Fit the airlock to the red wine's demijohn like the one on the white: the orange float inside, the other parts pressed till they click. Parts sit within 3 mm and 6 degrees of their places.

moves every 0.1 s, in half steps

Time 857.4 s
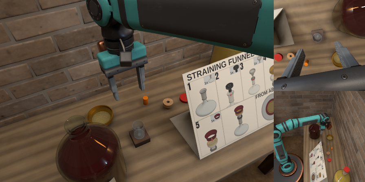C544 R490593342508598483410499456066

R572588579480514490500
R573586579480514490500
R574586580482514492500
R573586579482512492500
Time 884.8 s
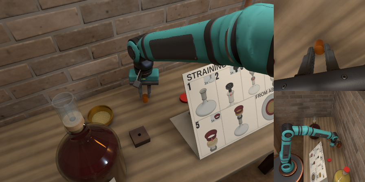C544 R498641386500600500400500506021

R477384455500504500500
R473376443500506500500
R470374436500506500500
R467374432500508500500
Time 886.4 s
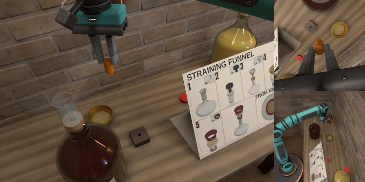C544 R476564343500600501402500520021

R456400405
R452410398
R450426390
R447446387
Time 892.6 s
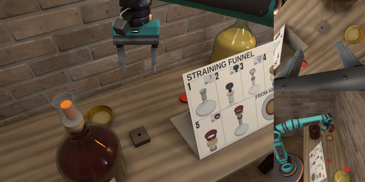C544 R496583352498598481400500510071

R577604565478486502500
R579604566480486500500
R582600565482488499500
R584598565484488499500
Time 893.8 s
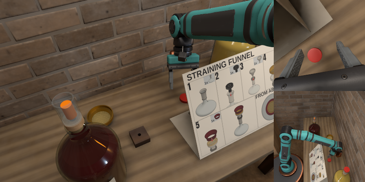C544 R537633385500592462400500498071

R543584531
R526564517
R512538506
hold
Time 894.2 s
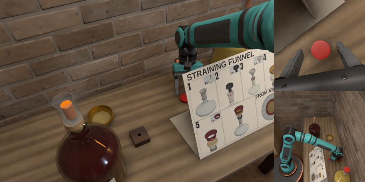C544 R542645389501592462400500498071

hold
hold
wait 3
R496498496
hold
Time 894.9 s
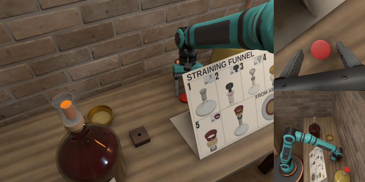C544 R542646389501593462400500498071

hold
hold
hold
R500508500
R502520500
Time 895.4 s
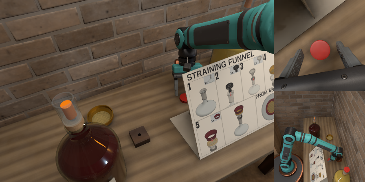C544 R542646389501593463400500498071

R502530500
R502532498
R500528498
R500520498
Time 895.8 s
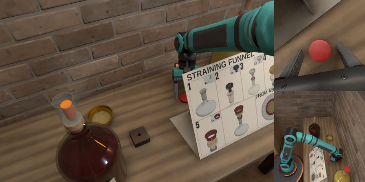C544 R542651389501593462400500498071

R500510498
hold
hold
hold
R498498498500498500470
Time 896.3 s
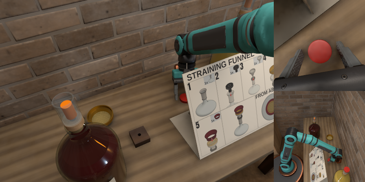C544 R542653389501593462400500498071

hold
hold
hold
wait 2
R500486498502502500504
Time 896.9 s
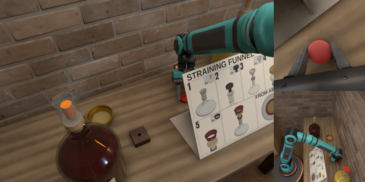C544 R542653389501593462400500497048

R498466496
R488440488
R469416475
R449400461500502500500
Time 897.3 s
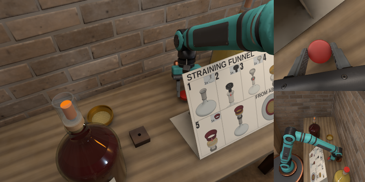C544 R541645388501593463400500498048

R433390451
R423388442498504500500
R419390437498504500500
R417392435498504500500
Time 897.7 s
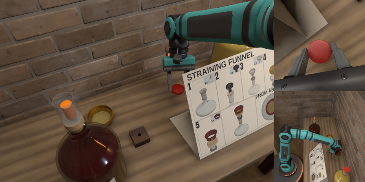C544 R529628380501593463400500500048

R416390432500504500500
R418392430500504500500
R420390430500504502500
R421392431498506502500
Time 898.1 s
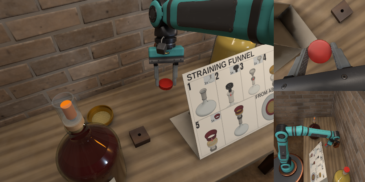C544 R515611369500593463400501502048

R423390429
R424390428498506500500
R428386426
R431386424500506500500
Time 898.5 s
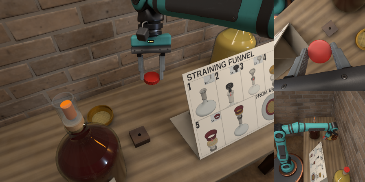C544 R503593358499593463400501504048

R433388425
R434388421498506502500
R435388420
R437390418498504502500
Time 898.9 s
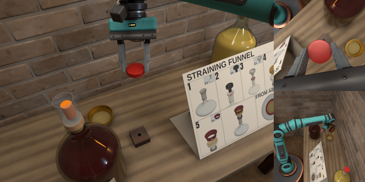C544 R492575345498593463400500507048

R434394415498504500500
R431400411500504500500
R426406406498504500500
R421420402
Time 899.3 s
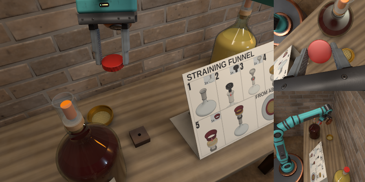C544 R480558331497593463400501509048

R416434397
R412458398498502502500
R414484402
R428508421
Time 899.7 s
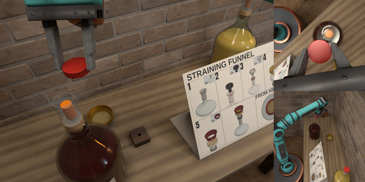C544 R466550315497593463401501510048

R448526445
R471530469
hold
hold
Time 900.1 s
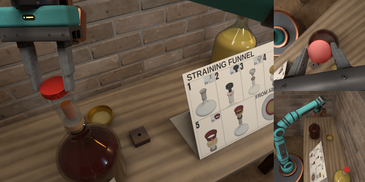C544 R459554308496593462401500511048

hold
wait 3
R504498500
R506498501
hold
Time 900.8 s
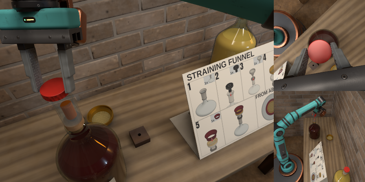C544 R459555308496593462401500511048

hold
hold
hold
R504506498516500498500
R502514496532500497500
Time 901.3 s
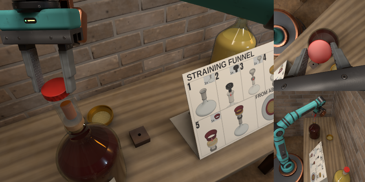C544 R460555308496594466401500511048

R501520494542500496500
R501522494542500496500
R504522498530500497500
R504518500518500498500
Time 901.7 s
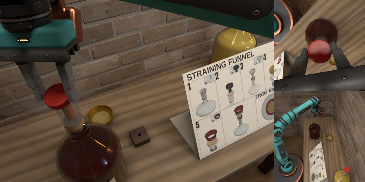C544 R460559307499599486401500511048

R505512506
R503506508500500500500
R503502508486500503500
R503502506474500505500
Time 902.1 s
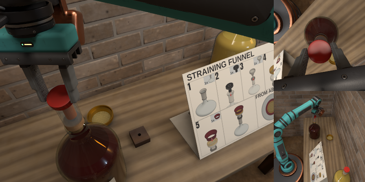C544 R460561308499599484401500511048

R502504502464500504500
R504506502464500504500
R504508500470500503500
R504510498478500502500
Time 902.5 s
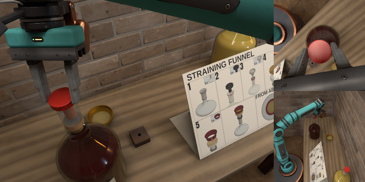C544 R460562309497594466401500511048

R504516496
R502520496
R501524494
R501530494
